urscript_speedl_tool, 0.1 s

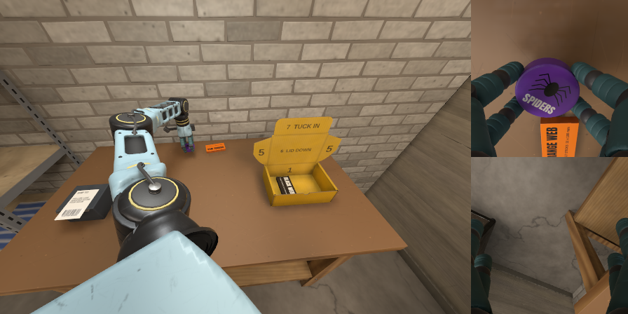R 330 416 -58, 0 100 0, -58 0 82, 112, tips 19 -66 131, 19 66 131, -19 66 131, -19 -66 131. L -244 495 656, 0 100 2, -23 -2 97, 40, tips 19 26 131, 19 -30 131, -19 -30 131, -19 27 131. Base. Head 55 41. Camera 1421, 0 66 75, 100 0 0

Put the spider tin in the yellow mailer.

speedl(in_tool([0.000, 0.000, 0.000, 0.00, 0.00, 0.00]), a=5) # right
rq_move(0) # right
set_thumb([0.000, 0.000, 0.000]) # right
set_index([0.000, 0.000, 0.000]) # right
set_middle([0.000, 0.000, 0.000]) # right
set_ring([0.000, 0.000, 0.000]) # right
speedl(in_tool([-0.101, -0.195, -0.051, -0.01, 0.01, 0.04]), a=5) # left
rq_move(198) # left
set_thumb([0.000, 0.000, 0.000]) # left
set_index([0.000, 0.000, 0.000]) # left
set_middle([0.000, 0.000, 0.000]) # left
set_ring([0.000, 0.000, 0.000]) # left
set_base([0.000, 0.000, 0.00])
set_head([0.00, 0.00])
